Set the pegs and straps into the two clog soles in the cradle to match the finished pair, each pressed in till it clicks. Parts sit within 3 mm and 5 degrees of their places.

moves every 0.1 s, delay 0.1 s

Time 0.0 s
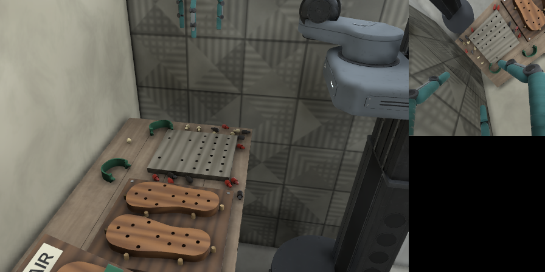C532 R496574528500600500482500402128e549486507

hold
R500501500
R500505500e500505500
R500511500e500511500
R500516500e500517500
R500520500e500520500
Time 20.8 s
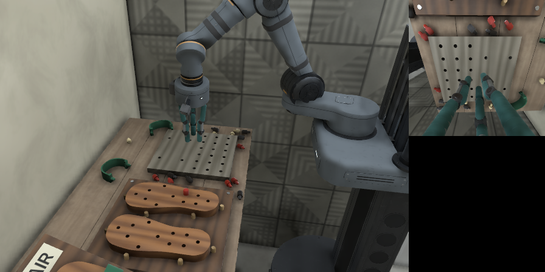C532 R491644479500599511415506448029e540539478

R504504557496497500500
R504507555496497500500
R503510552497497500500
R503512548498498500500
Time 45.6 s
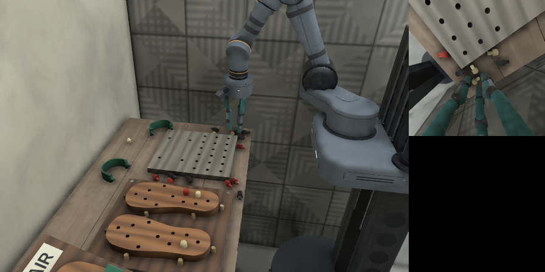C532 R529660518501600500400501506031e563538509

R500503500500500501487
hold
hold
hold
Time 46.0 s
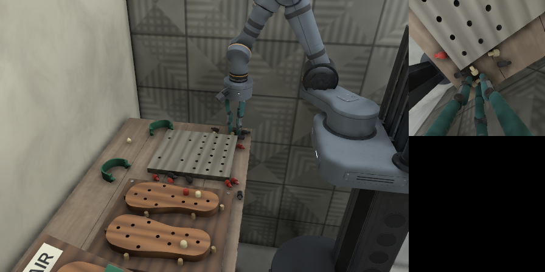C532 R529662518500600500400500506020e561539510

R500498500
R499489499
R496479496500498500500
R487478483500494500500
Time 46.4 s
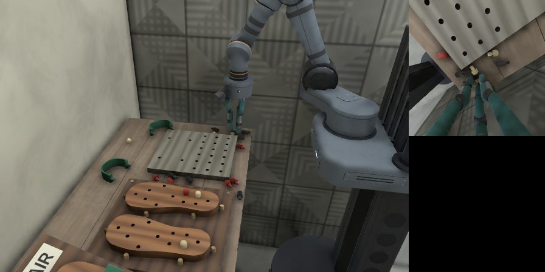C532 R529658518500600500400500506019e562538510

R476483469500490500500
R468491460501486499500
R466498457500485499500
R466501456500485500500
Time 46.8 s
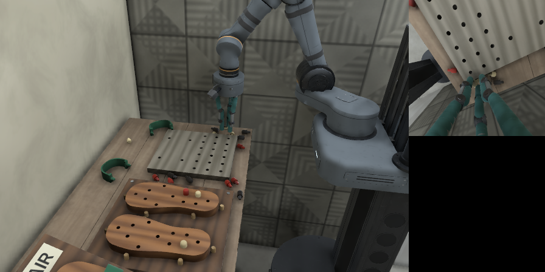C532 R520652507500600501400500492019e561536502

R465500456500485501500
R465500457500485501500
R465500456499485500500
R466500457499486500500
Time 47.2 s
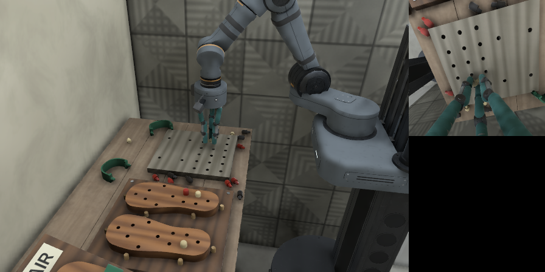C532 R503652485500600501406501467019e548539491

R466501457499486501500
R469502461500486501500
R472503465500488500500
R482509477500492500500
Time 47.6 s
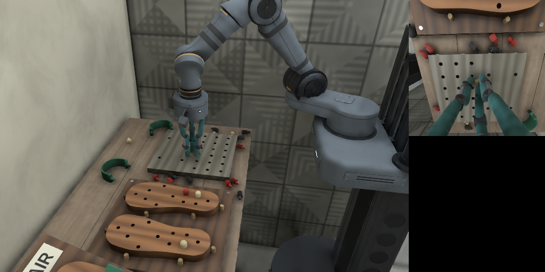C532 R489653468501600501415501448019e536544480

R492514490499496501500
R498509498
R500503500499500501510
R500500500
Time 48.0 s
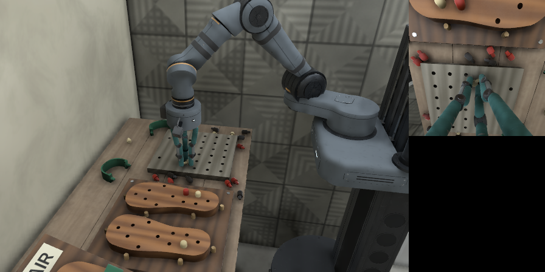C532 R485657463500600500418500443019e531548475

hold
hold
R500498500
R500489500500501500500
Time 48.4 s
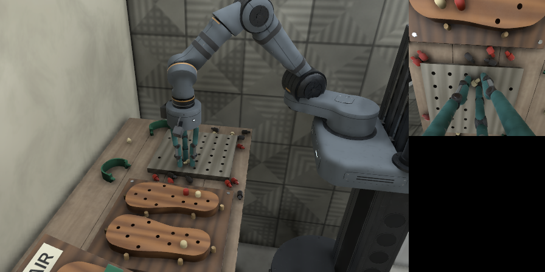C532 R485657463500600500418500443029e531548475

R500479500501504500500
R502472501501515500500
R503471502500529500500
R505481504500540500500
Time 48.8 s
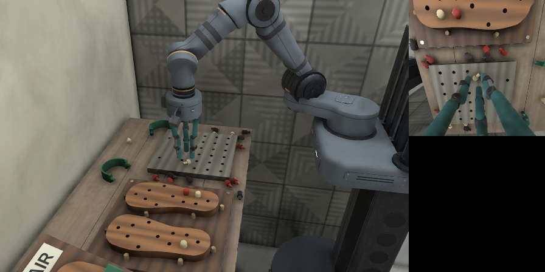C532 R486647463500600501410500457030e534545476

R505493505500545500500
R505501504500543500500e503499504
R505504503500538499500
R505508503500530500500
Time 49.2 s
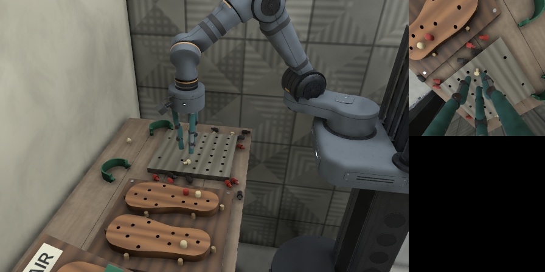C532 R488644465500600500402500519030e538542477

R504511502500520500500
R502507500500510500500
hold
R500500500
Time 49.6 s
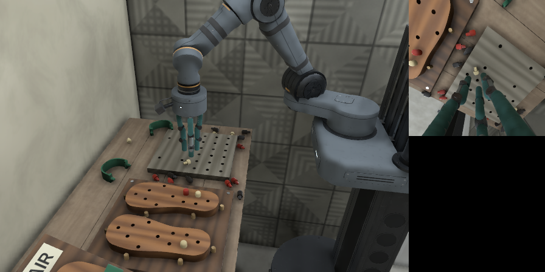C532 R489647466500600500410500544030e538543478

hold
hold
R500511500500504500500
R500521499500508500500
R500523499
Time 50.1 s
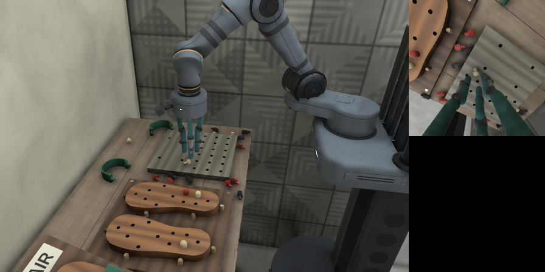C532 R489649466500600500411500545030e537543477

R500518500500502500500
R500509501
R500502500500500500488
R500500500
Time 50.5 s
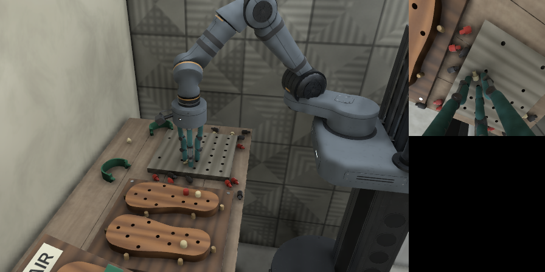C532 R489657466500600500413500550030e533546476

hold
hold
R500498500
R500488498501499500500
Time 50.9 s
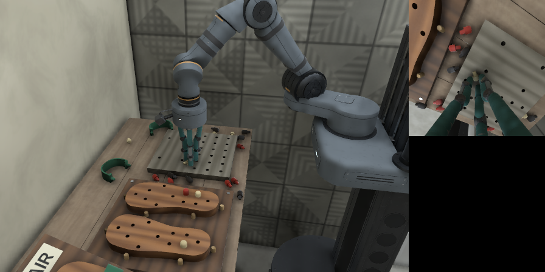C532 R489657466500600500413500550020e533546476

R498478494503495499500
R494476479510485495500
R490481465517474491500
R488491456521469487500
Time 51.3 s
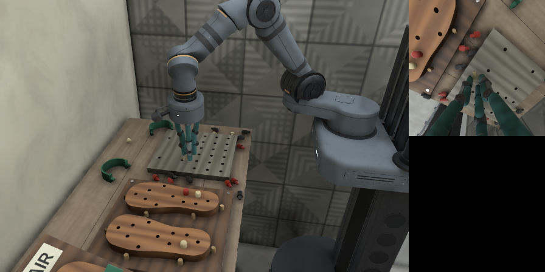C532 R487648460504599510407500536019e533545471

R488498454522467484500
R489504459519471484500
R492509467515477485500
R495515481509486490500
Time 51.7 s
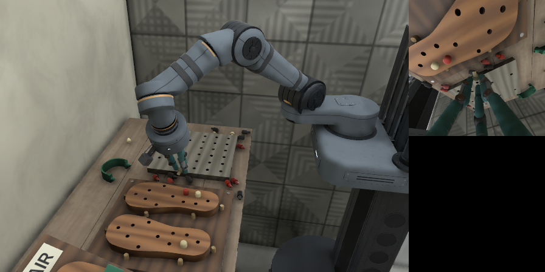C532 R483647444514591538401515498019e521558442

R498519492504494496500
R499514498
R498507496499499501500
R498500494497499501500
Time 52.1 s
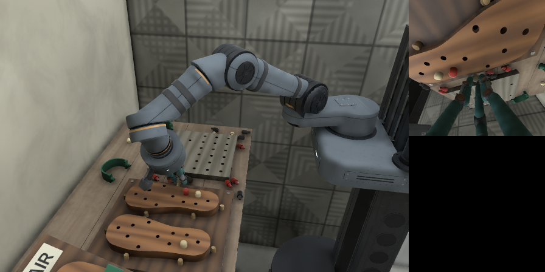C532 R481654438517586548404525488019e516568431

R499495496495500502500
R499494497489500504500
R499494496484500505500
R499496497484500505500
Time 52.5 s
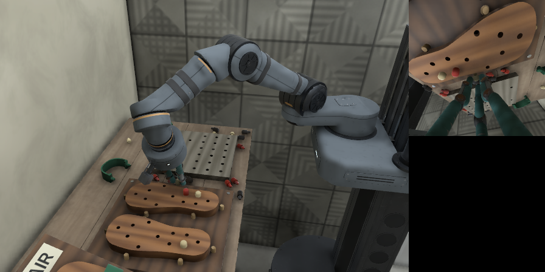C532 R481652436512592538403519484020e518564435

R499496496487500504500
R499492497492500503500
R498487499497500501500
R489485497500495500500
